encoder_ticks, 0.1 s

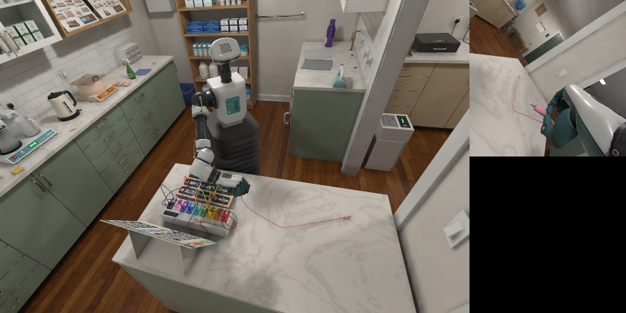R joints 52 15 86 61 -86 -55, 658 -181 1119, 47 25 -85, 30 85 42, 0, tips 17 37 107, 19 53 109, 7 45 62, -10 43 56, -22 42 50. Torso joints 366. Base. Camera 1220 -360 1898, -71 20 -68, 35 93 -9
2641,2217,3025,2737,1067,1426,0,17,37,107,19,53,109,7,45,62,-10,43,56,-22,42,50,366,0,0,2048

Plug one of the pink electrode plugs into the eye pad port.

2643,2213,3023,2733,1066,1425,0,18,44,104,20,47,105,7,45,62,-11,43,55,-22,42,51,366,-22,-28,2013
